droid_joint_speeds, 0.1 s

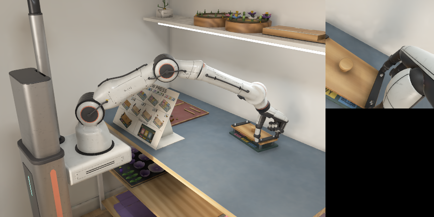R joints 33 56 58 13 40 -46, 788 -391 63, 0 1 -100, 98 -21 -1, 73, tips 22 3 177, 21 130 178, 9 64 89, -14 61 80, -31 59 72. Torso joints 516. Base. Camera -478 -1168 799, 57 72 -38, 78 -62 -1

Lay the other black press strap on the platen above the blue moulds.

[-0.01, -0.01, 0.02, -0.01, -0.03, -0.09, 0.45, -0.002, -0.019, -0.003, 0.000, 0.011, -0.003, 0.000, 0.000, 0.000, 0.000, 0.000, 0.000, 0.000, 0.000, 0.000, 0.000, 0.000, 0.000, 0.00]
